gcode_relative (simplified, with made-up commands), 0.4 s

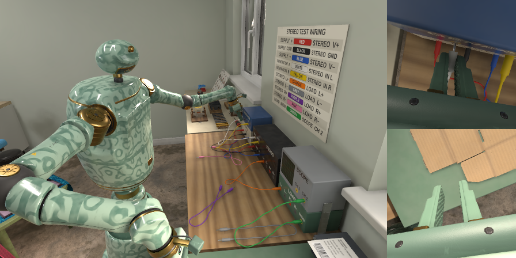R 444 -536 160, 41 0 -91, 0 -100 0, 23. L 597 579 135, 37 10 -92, 22 -98 -1, 10. Base. Camera 532 -864 707, -17 90 -41, 99 15 -7

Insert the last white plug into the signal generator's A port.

T1 G91 G1 X-0.3 Y-0.1 Z0.1
T2 G91 G1 X19.7 Y4.2 Z-0.5 A-0.2 B-0.1 C-0.4 S0.0
M100 (base) -0.4 -0.1 0.1
